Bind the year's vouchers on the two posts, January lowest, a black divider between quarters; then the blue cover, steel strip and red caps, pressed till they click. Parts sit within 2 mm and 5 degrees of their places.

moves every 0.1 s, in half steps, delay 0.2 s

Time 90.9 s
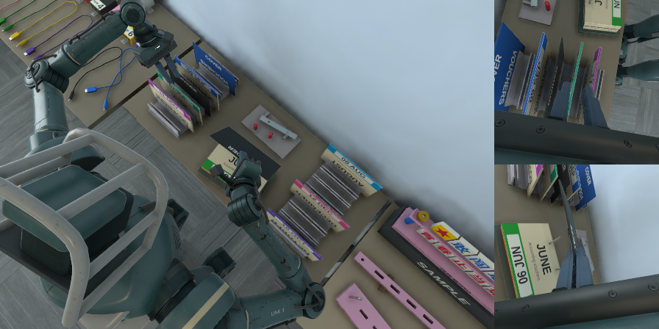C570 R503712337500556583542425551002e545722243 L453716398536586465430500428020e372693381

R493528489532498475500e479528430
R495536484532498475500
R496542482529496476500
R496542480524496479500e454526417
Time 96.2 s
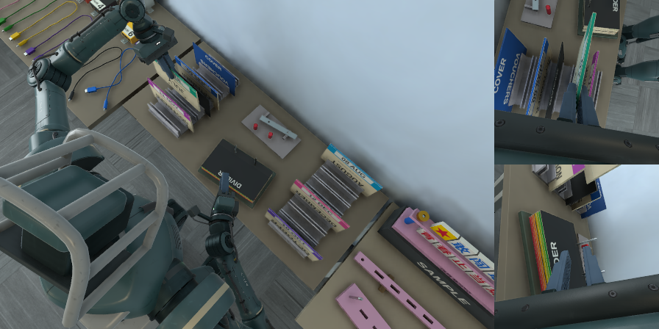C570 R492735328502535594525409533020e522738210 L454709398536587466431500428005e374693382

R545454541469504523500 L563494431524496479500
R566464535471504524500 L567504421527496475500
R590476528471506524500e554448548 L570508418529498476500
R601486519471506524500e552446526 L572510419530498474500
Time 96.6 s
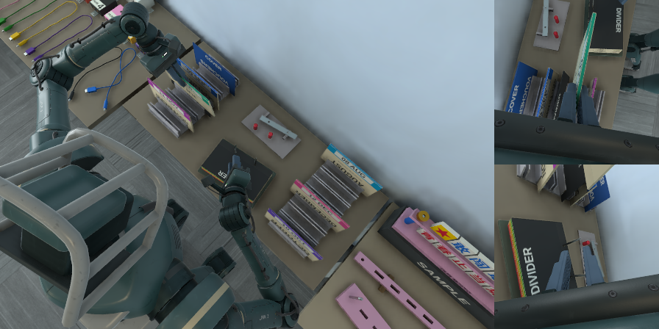C570 R500725338497555583540424551020e532736234 L465704385546586479433518428005e376692383

R602490509471506524500 L571512420530496474500
R600492498471506524500 L570512422530496474500
R600492491471504522500 L571514420530496474500
R599492489471504522500 L571514420530498474500
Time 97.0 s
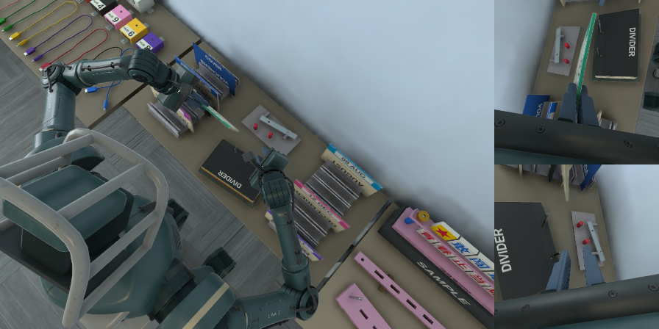C570 R522723341490571569555446564020e543725241 L481707368562579499441546434005e380697383

R599490489471506522500 L570516422530498474500
R601490489471506522500 L570518424530496474500e603578463
R604492491471506522500 L565518425530496474500e602600435
R604494491478504516500 L552518433530496474500e570600422
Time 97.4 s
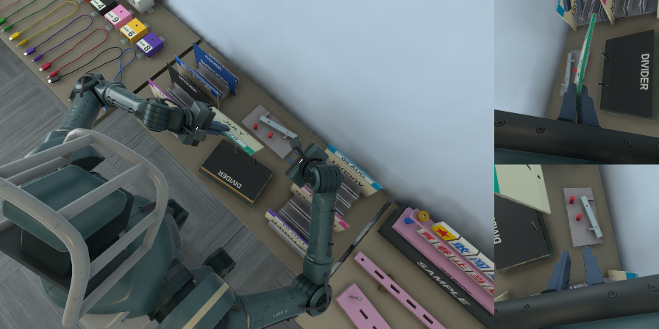C570 R544721339479582553564471571020e549715245 L496710351575564516453570446005e398707382

R606494491486502510500 L536520444530496474500e536590419
R606494491492502506500 L513520462532496475500e489578427
R606494493 L495522477532496475500e451568433
R603496495 L484530484530496474500e423558434
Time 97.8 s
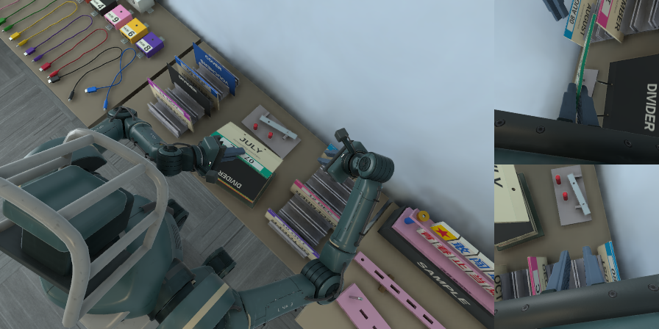C570 R567719337470586541568489573020e553704252 L506715337585544530469587462005e414728367

R597498495 L479540487530496474500e413544444
R576498494 L477544488529496478500e411534445
R549498498 L477540488523498482500e425520454
R526500498 L477528488515498488500e448506474
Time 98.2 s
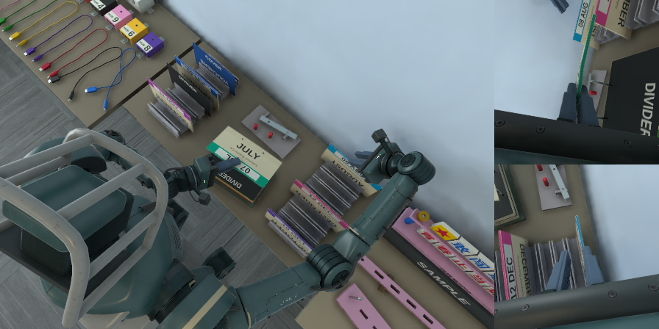C570 R588718336469586540568490573020e555691260 L503722333590520540486597482005e400741353

L478514490
L487504494
L496500499501500498500
R502500501
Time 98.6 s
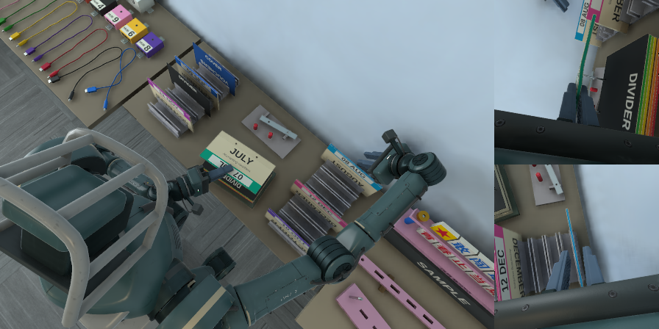C570 R592718336470586540568490573020e554685264 L498727331590510542493599490005e388743346

hold
L500498500
L500500500
L500506500
L499512502
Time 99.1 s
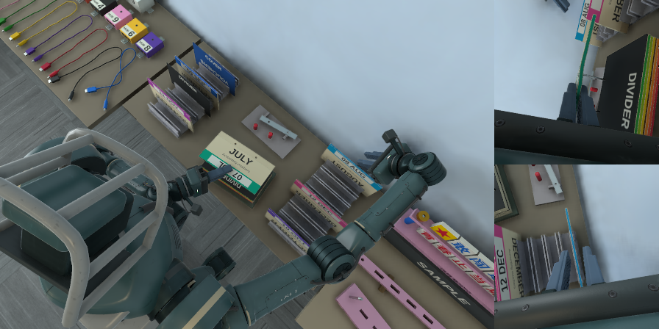C570 R592718336470587540568490572020e554685264 L498727331590510542494599490005e387743346

L499518502
L499524502e486504485
L500526500e484508478
L501524498e486506478
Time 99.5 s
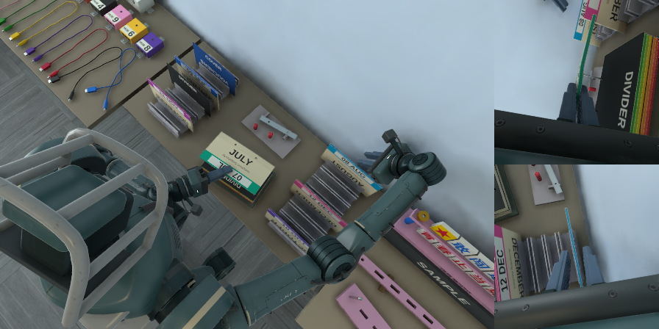C570 R592718336470587540568490572020e554685264 L498730331590509542494599490005e386743346

L500520500e487504481
L500514500e489504482
hold
L500502500
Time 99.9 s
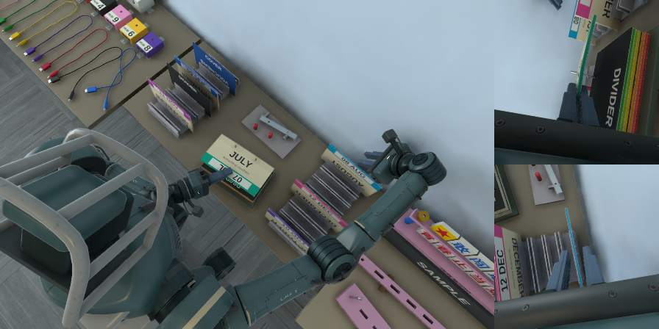C570 R592717336470587540568490572020e554685264 L498735331590509542494599490005e383744341

hold
hold
R500510500 L500510500
R498524499503500499500 L498522499500500500515
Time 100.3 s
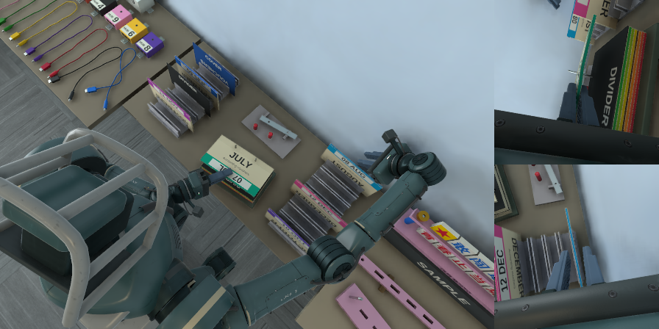C570 R592718336470587540568490572020e554685264 L498736331590509542494599490005e382745340

R500546500 L498528499
R502562501 L501526498
R499568502
R500566500 L500504500
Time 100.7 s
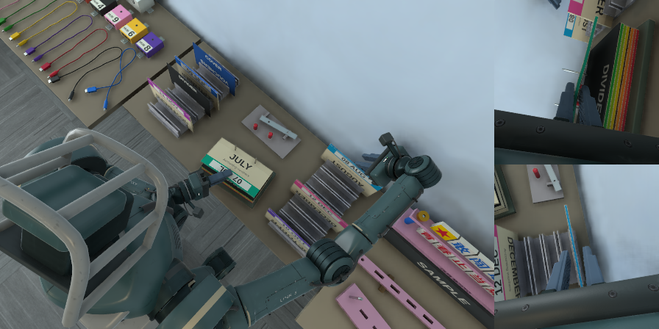C570 R592723336471586541568489572020e554689263 L498740331590510542494599490015e381745339

R500552500
R500534500
R500514500
R500504500
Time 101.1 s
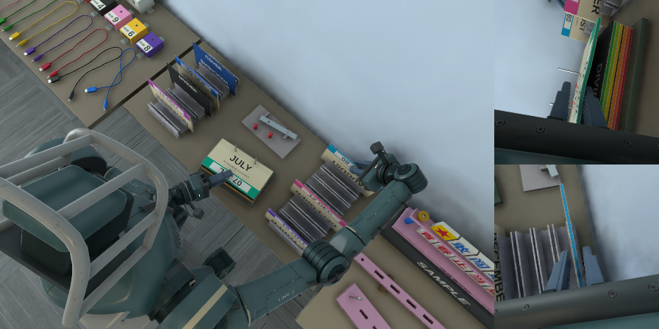C570 R592737336471586541568489572020e553694263 L498742331590510542494599490020e380745339

hold
R500498500498500499480
hold
R500500500
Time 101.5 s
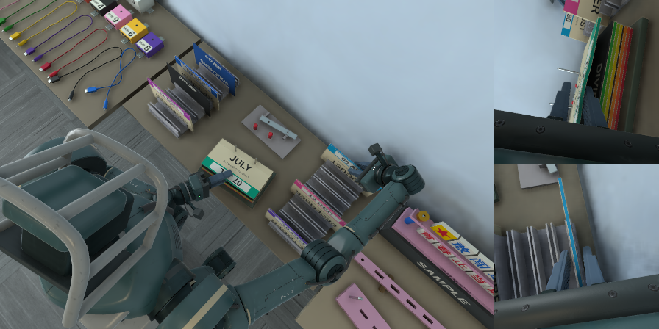C570 R592738336471586541568489572020e552695263 L498742331590510542494599490020e380745339

hold
hold
hold
hold
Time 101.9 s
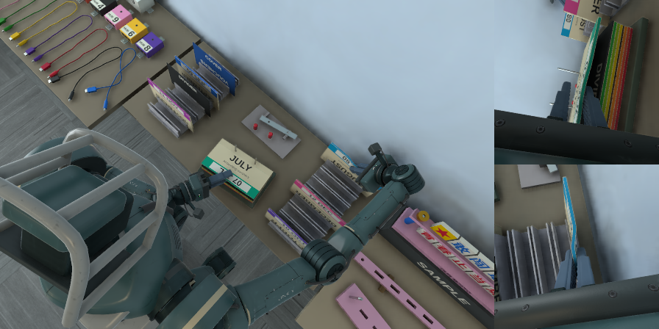C570 R592738336471587540568489573005e552695263 L498742331590510542494599490020e380745339

hold
L496500494500508500500e487496502
R500498500 L490500486502518501500e470490501
R500482500 L484502478501528503500e455482502
R502462501 L482500473499534502500e449476508
R500430500 L481498468500536500500e455472514
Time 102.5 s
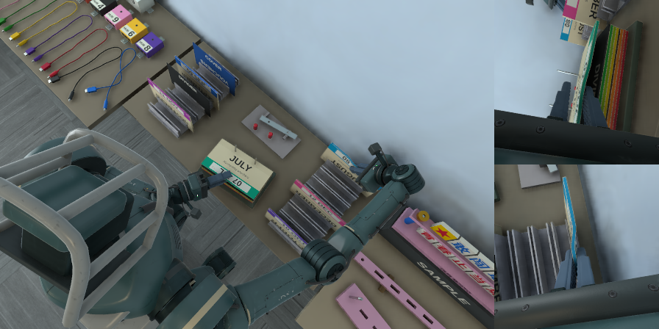C570 R592738336471587540568489573005e552695263 L497742329593510536493599491020e377744339

R500408500 L486498468500534500500e470476520
R500396500502500501500 L496492475497522501500e489486520
R496398501 L506486487494510504500e512496521
R485412501503500499500 L514472496490502511500e535498539
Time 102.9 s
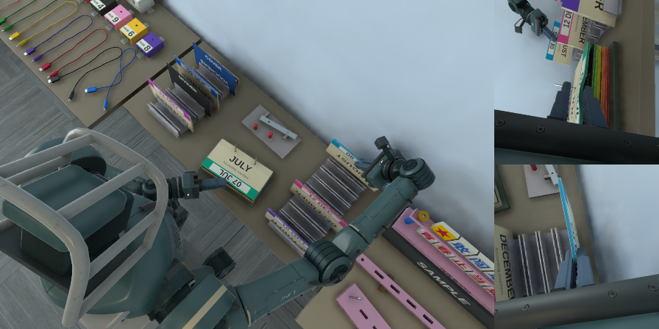C570 R592725336471587540568489572005e554689263 L493742323599510512490599493020e368738342

R472432503503500497500 L518464502484498518500e554496552
R457464502509498492500 L520466509482496521500
R442488502514498490500 L521468513482496521500
R433502499516498489500 L523470518482498521500
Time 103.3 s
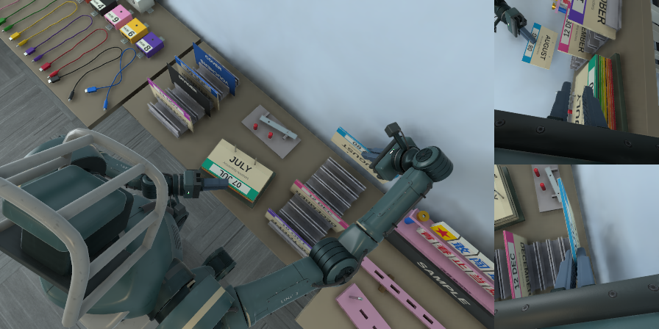C570 R589706336472586542568487572005e555683262 L495736321598518507483597486020e374738349

R420504499520496484500e498568436 L528464529479498525500
R410508499523496480500 L529460539477496526500
R401512500528496480500 L523454550476496528500
R396514501529496478500 L517456563475496530500e558442566
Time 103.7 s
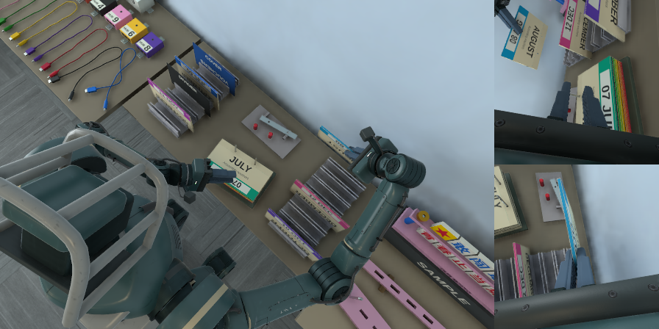C570 R575705336480583552565471570004e556698251 L501729326593536506467590472020e389735359

R396514503529494476500 L503468579475496530500e523432565
R398516504529494476500 L487482595475496530500
R396518503529494476500 L470490602475496530500
R396520503529494478500 L459496598473496529500
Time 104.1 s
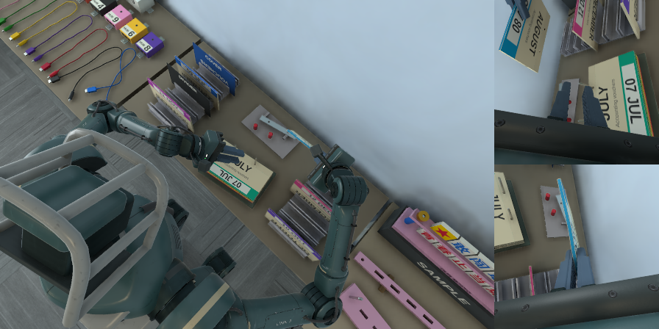C570 R553708336492573568556447563005e552711238 L504720339583555500450575456020e400724372

R397520505529494478500 L452498593473496529500
R397522505529496476500 L447498590475496530500
R397522505529496476500 L447496590475496530500
R399522504529496476500 L447496590475496530500
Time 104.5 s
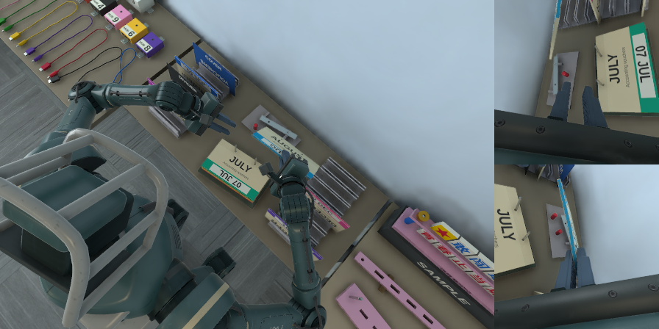C570 R531712337501556583543425551005e545723231 L496719361569571491438553442020e391711380

R406524502529496476500e430558476 L449496590475496532500
R416528499529496476500e426552463 L449494590475496530500e508462515
R439536492529496476500e429538440 L450494593476496528500e511462516
R462540487529496476500e436524426 L450496593478496527500
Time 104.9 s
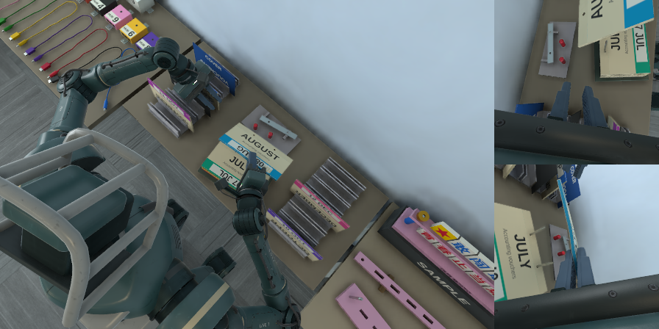C570 R509716337506536593527410533005e531736228 L484718381552582478431526433020e388704383

R479544482523496480500e445512425 L452496593485496520500
R487540481518496485500e453506438 L453496590492498512500
R489526482511498491500e467502455 L461498573
R491510482506500496500e480498472 L473498550
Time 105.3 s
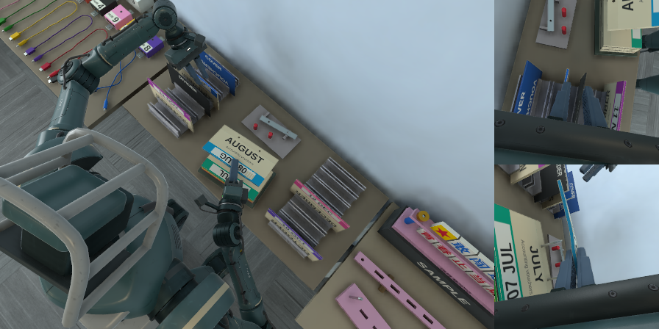C570 R499725335508515599511402514005e517742214 L473716401538586466430502429020e391696386

R495502490 L487498525
L497500509
R500498500
hold
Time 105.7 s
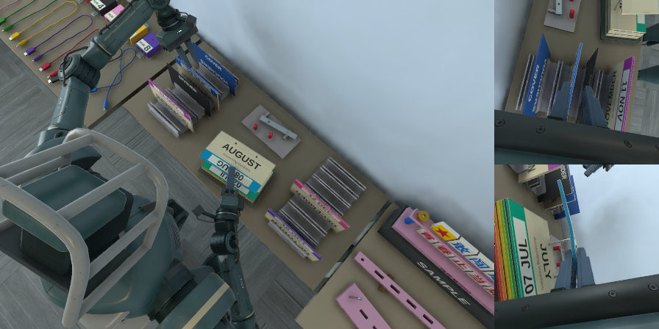C570 R497728331507510599506401509005e512742206 L467715413536586464430500428020e393693387

hold
hold
R500506500
R500514500500502500500
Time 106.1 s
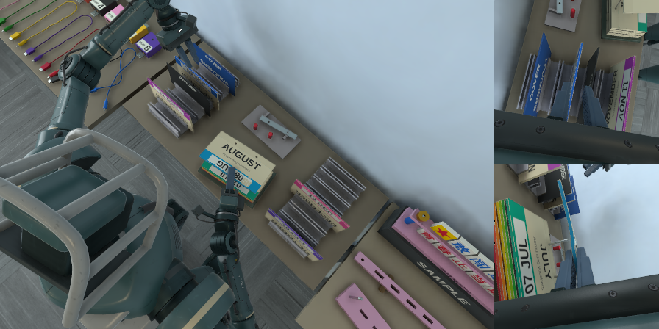C570 R497728331507510599506401509005e512742206 L467716413536586465430500428020e393693387

R500520500
R498524499
R500524500
R501526498
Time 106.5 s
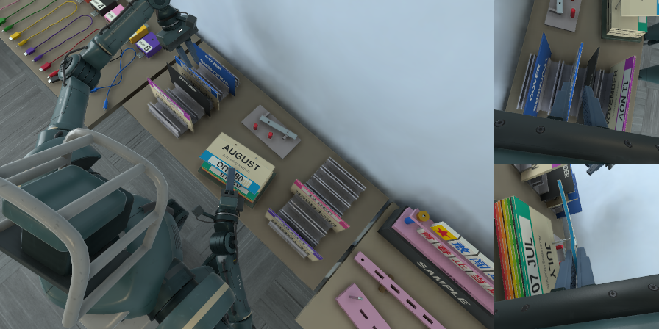C570 R497731331508510599507401509005e509743206 L467716413536586465430500428020e393693387

R500520500
R500516500
R500510500
hold
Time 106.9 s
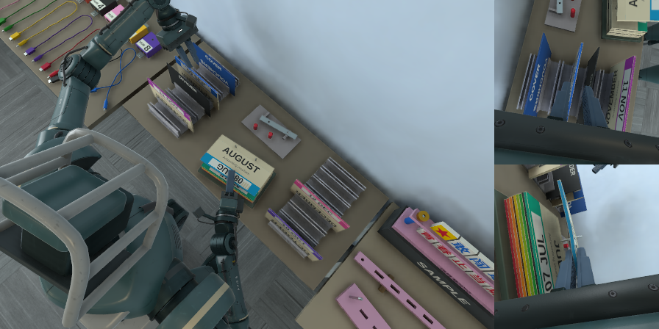C570 R497736331508510599506401509005e506743204 L467716413536586465430500428020e393693387

hold
hold
R500506500 L498510499
R500516500500500500515 L498524499
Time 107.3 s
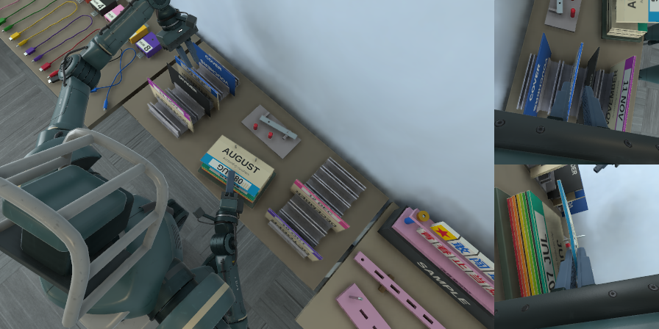C570 R497737331508510599507401509005e505743203 L467716413536586465430500428020e393693387

R500520500 L499544502
R500518500 L500562500
R500510500 L500570500
L500568500
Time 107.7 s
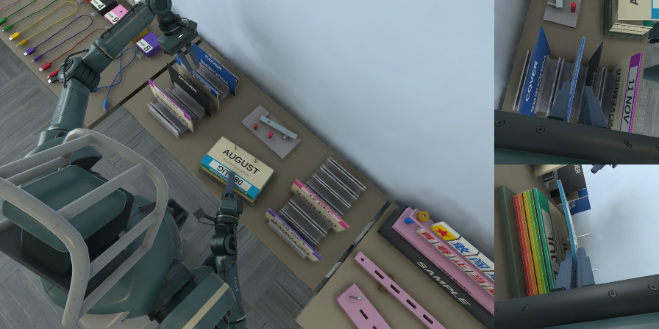C570 R497740331508510599507401509005e504744203 L467723413536586465430500428020e392695386

L500552500
L500534500
L500514500
L500504500
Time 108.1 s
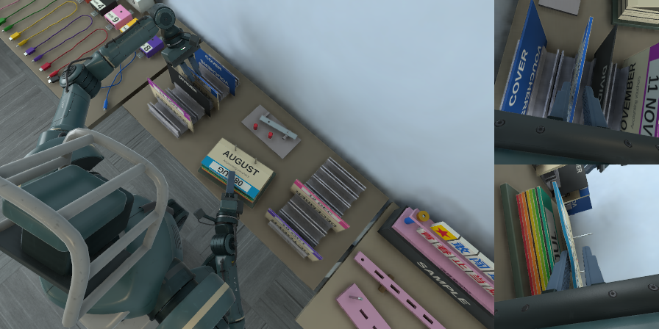C570 R497741331508510599507401509020e503744203 L467735413536586465430500428020e391701384

hold
L500500500500500500480
hold
hold
hold
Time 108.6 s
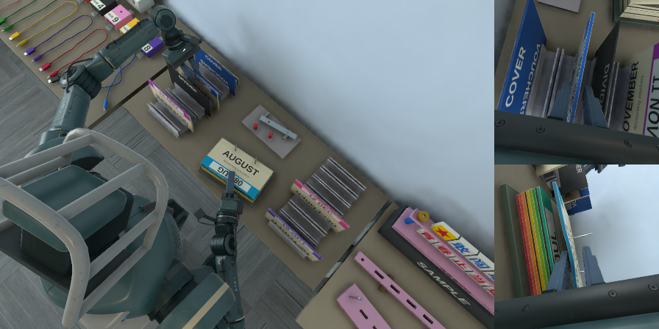C570 R497741331508510599507401509020e503744203 L467737413536586465430500428017e391701384

hold
hold
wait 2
R493500489500498500500 L500480500
R485500476500494500500 L500458500
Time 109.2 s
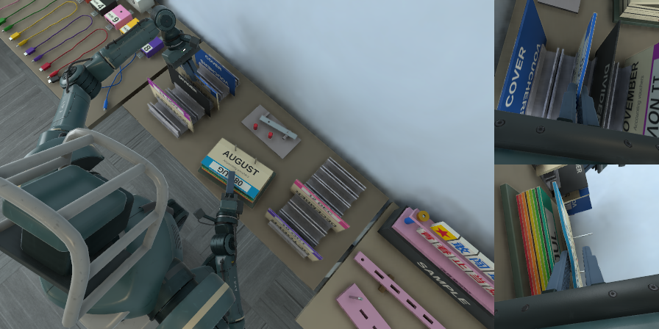C570 R497741331508510599507401509020e503744203 L467737413536586465430500428005e391701384

R474500464500492500500e506480464 L500428500
R471500461498490499500e505478460 L500406500
R473500472e503484473 L503394499
R483498488497498503500e507494492 L506398494500500500500
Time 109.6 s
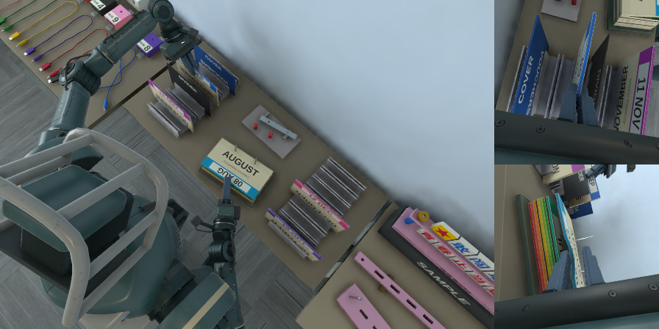C570 R493741325504510599506401510020e503742198 L467725413536586465430500428005e391698385

R492488504488502511500e530502518 L514420477503500497500
R495474515480504516500 L524446460508498494500
R500468525474504521500 L534474437517498487500
R508468532471504524500 L543496417523498480500e457518490
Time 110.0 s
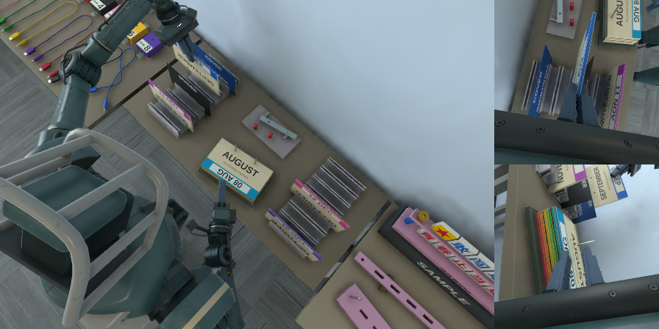C570 R490739324502516599511402516020e506740196 L469706410537587467431502428005e394691388

R516462541469504523500 L544506407527496477500
R525458544469504523500 L546508406527496475500
R536456537469504523500 L546510406528498473500
R545460522469504523500 L548512408528498473500
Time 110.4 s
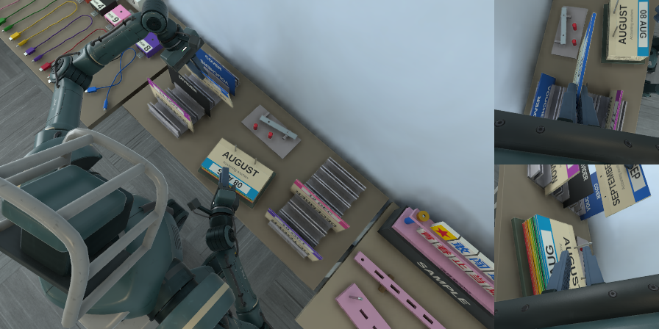C570 R492731332501538593528411536020e517742214 L478705392550585484435525429005e387694386

R560470497469504523500 L548514408530498474500
R575484472469504523500 L550514407530498474500
R579490448469506523500e558456479 L550514407530498474500
R573492434469506523500 L550516409529496476500
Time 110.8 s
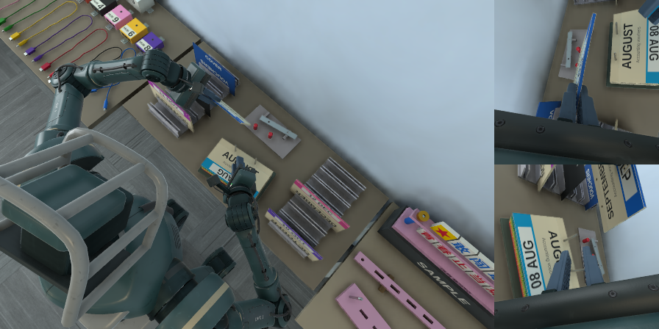C570 R504724334495558581543428554020e528739234 L488708372566575503443552436005e386699384

R567492421469504523500 L550518409530496474500
R560492415471504524500 L548518413530498474500e582584456
R559490412471504524500 L543518417530498474500e575608428
R559490412468504525500 L535520427530496474500e552612408
